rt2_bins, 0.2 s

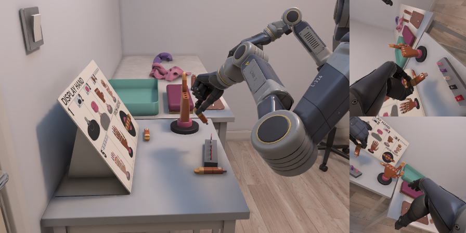R 401 -301 221, 19 5 -98, 95 25 20, 96, tips 15 -12 123, 21 106 124, 4 106 125, -13 107 122, -28 104 102. L 493 35 157, 51 23 -83, -46 89 -4, 5, tips 15 -33 124, 16 -62 125, 7 -45 62, -10 -43 56, -22 -42 51. Base. Camera 273 883 494, 30 -87 -38, -94 -33 0

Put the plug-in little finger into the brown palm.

0 128 128 128 128 128 128 0 128 128 128 128 128 128 128 128 128 128 128 128 128 128 128 138 105 140 141 103 124 255 128 128 128 128 128 128 128 128 128 128 128 128 128 128 128 128 128 128
